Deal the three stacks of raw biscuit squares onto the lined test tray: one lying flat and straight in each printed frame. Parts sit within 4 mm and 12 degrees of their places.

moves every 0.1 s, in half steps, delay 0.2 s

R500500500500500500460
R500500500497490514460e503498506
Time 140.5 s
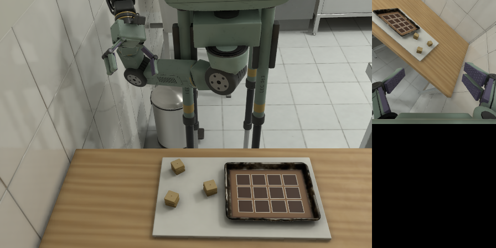C543 R457639451514559421422458455120e446689528

R500500500493474535460e500502500
R500500500489458557460e500500500
R500500500487444576460e500498500
R500500500486436584460e500498500
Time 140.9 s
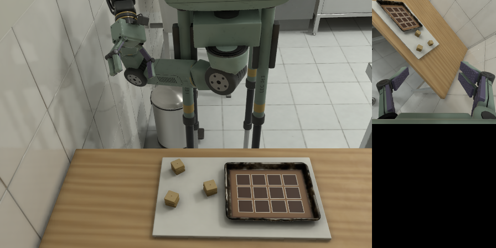C543 R457639451514559420443439445099e446689528

R500500500484434588460e500500500
R500500500483434590460e500502500
R500500500483434590467e500500498
R500500500484434588500e500500500
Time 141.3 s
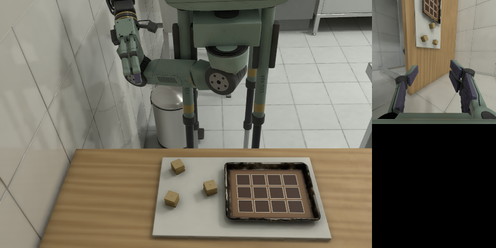C543 R457639451514559420518420443063e446689528

R500500500486434588500e500496504
R500500500485434590500e500498502
R500500500485434590500e500500500
R500500500485432590500e503498506
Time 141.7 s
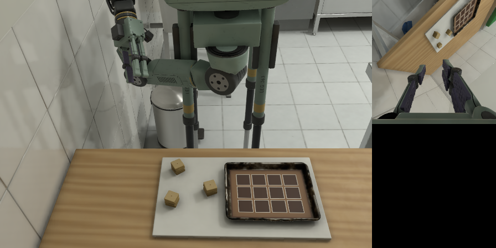C543 R457639451514559421583450477039e446689528

R500500500484434588500e500500500
R500500500482434588500e500502498
R500500500482434588500e502500504
R500500500484434588500e500500500
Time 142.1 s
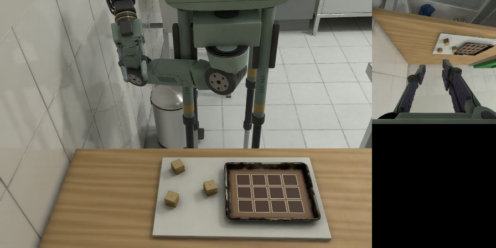C543 R457639451514559421596512526039e446689528

R500500500485434590500e498500496
R500500500485434590500e500500500
R500500500485434590500e503498506
R502506496493448573500e498490500
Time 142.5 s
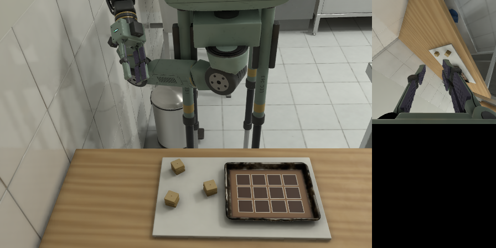C543 R457639451514559421547566558039e446689528

R505516489509472549500
R516524476520488536500e492458503
R527526463523494532500e495442513
R533528451523496530500e495430513
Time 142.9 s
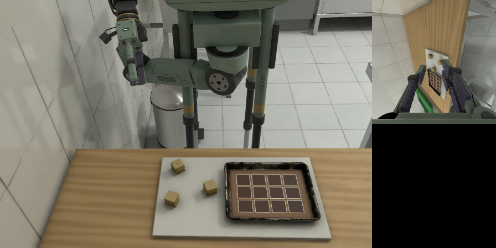C543 R459642448508567426501574568039e445684528

R540530440523494528500e494414503
R544530431525492528500e493396491
R546528431525492526500e499382488
R546530431524492524500e497384466
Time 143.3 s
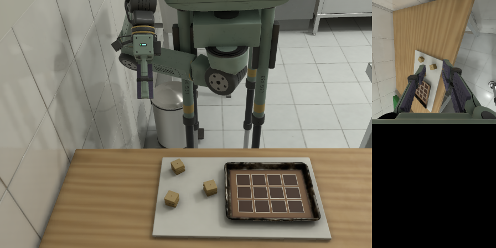C543 R468649434494581442481556580039e444666529

R546534431524490524500e494392438
R544536433526490524500
R544538435526490524500
R542544440526490522500
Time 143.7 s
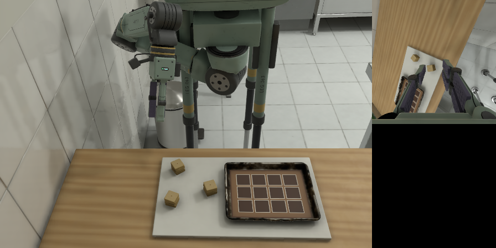C543 R476656422483588456468537587039e442642517

R539552442528488519500e498444380
R530554455526490518500e492482378
R521552470524490516500e496496398
R513544485519492512500e499500432
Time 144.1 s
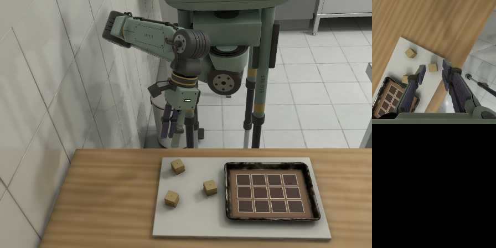C543 R483666410473592473458513590039e442630492

R505532493515494509500e500504454
R502518498e497508474
R500508500502498502500e499506490
hold
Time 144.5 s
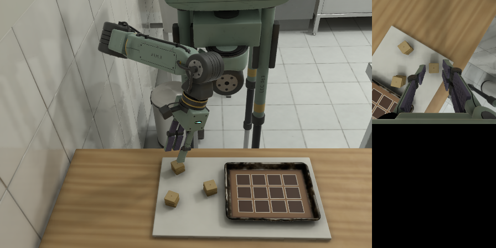C543 R485673408467593482453500588039e441631481

R500500500500500500500
hold
R500510498
R502528498
R502536498
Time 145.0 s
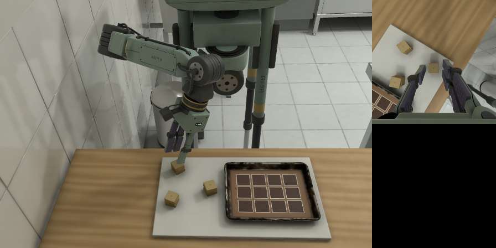C543 R485674408467593482453500588039e441632481

R500530500
R500518500
hold
hold
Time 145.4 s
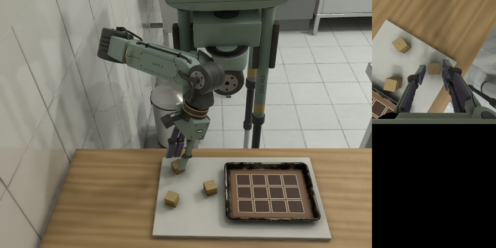C543 R485680408467593482453500588039e440634480

R500498500500500500487
hold
hold
hold
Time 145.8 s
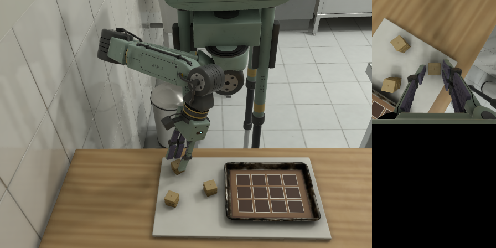C543 R485680408467593482453500588036e440634480

hold
R500492500
R500476500
R517468492500490500500e509484489
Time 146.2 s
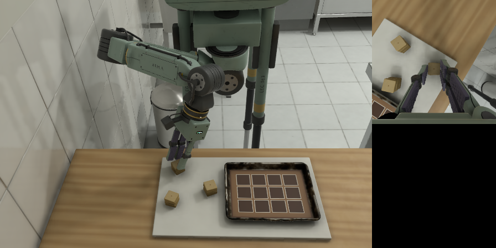C543 R485680408467593482453500588028e440634480

R548474477500474500500e513482465
R577482464500464500500e518482436
R594488457500462500500e524480417
R602494456500462500500e531480411
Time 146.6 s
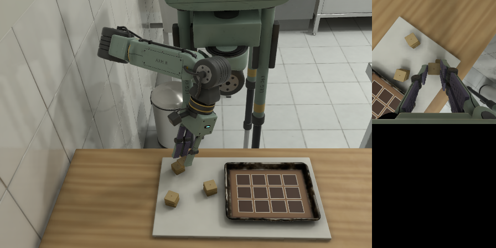C543 R494674403470593477440500580028e443631473

R606498454500462500500e537482410
R606500454500462498500e542488412
R608500453500462498500e545500405
R606502454500462498500e544526395
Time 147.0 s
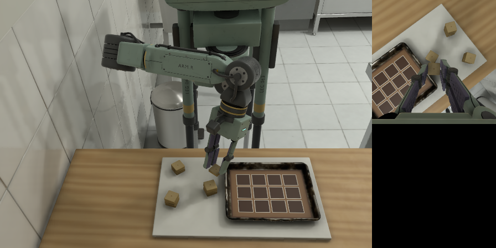C543 R516673394477593471420499560028e451626454

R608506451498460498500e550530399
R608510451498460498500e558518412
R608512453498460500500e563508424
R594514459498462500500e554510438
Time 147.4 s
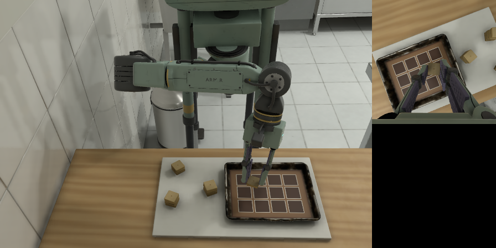C543 R539674383487593466406500535028e462630433

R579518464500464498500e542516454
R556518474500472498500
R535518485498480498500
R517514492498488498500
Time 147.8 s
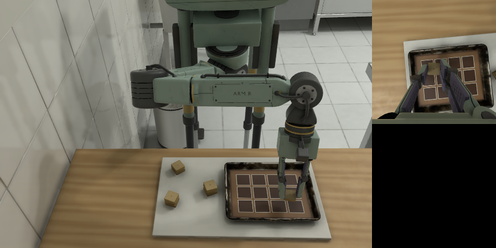C543 R556678376495593464401499511028e472632422

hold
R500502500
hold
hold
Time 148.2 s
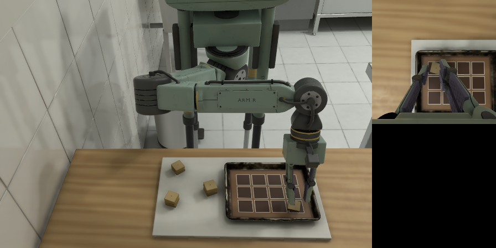C543 R558680375498593463400500506026e473634421

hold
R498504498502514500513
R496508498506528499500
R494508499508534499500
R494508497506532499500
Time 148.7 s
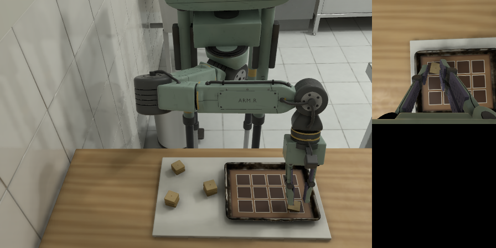C543 R558680375495593465401500516031e474633420

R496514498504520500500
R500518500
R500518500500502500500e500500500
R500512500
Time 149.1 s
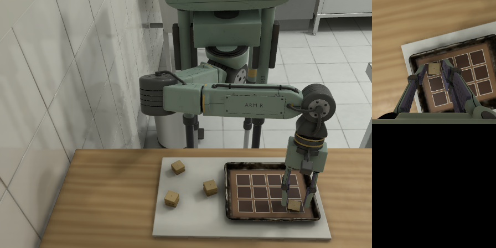C543 R557683375490595469405500531039e477633418

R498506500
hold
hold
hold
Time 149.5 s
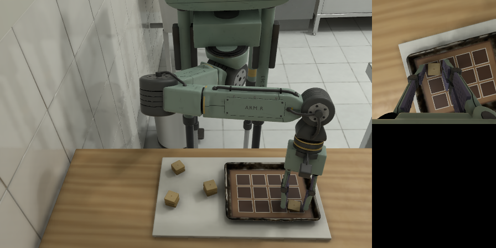C543 R557685375490595469405500531039e476633418

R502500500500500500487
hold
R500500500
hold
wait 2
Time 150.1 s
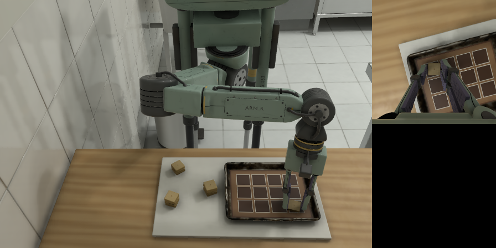C543 R557685375490595469405500531028e476633418

R500492500
R500476500
R500472500500492500500
R502482500500480500500
R504492500500472500500
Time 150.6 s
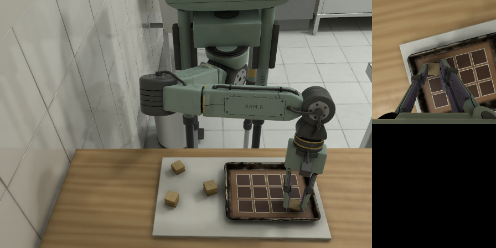C543 R557682375490594469405500531028e476632419

R506498499500472500500
R504498502500476500500e490508503
R504498502500482500500
R502498500500490500500
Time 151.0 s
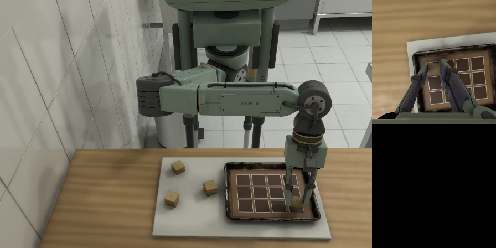C543 R558680375496595468401500512028e474635419

hold
hold
hold
R500512502500498500500
